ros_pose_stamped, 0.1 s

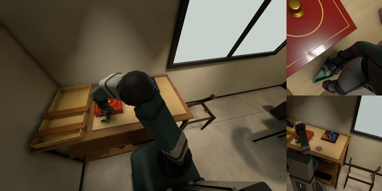R 427 361 97, -12 59 -80, 16 -78 -60, 23, tips 15 28 125, 24 66 126, 6 66 125. Base. Camera 16 156 731, 64 -14 -75, -22 -98 0
pose: {position: {x: 0.4269, y: 0.3607, z: 0.0973}, orientation: {x: -0.943, y: -0.098, z: 0.033, w: 0.316}}
gripper: {position: 0.0232}
thumb: {thumb_x: 0.0150, thumb_y: 0.0275, thumb_z: 0.1247}
index: {index_x: 0.0241, index_y: 0.0655, index_z: 0.1257}
middle: {middle_x: 0.0064, middle_y: 0.0659, middle_z: 0.1252}
base: {forward: 0.0000, left: 0.0000, turn_left: 0.000}

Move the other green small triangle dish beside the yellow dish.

pose: {position: {x: 0.4270, y: 0.3608, z: 0.0911}, orientation: {x: -0.943, y: -0.098, z: 0.033, w: 0.315}}
gripper: {position: 0.0229}
thumb: {thumb_x: 0.0151, thumb_y: 0.0268, thumb_z: 0.1248}
index: {index_x: 0.0241, index_y: 0.0653, index_z: 0.1256}
middle: {middle_x: 0.0064, middle_y: 0.0657, middle_z: 0.1252}
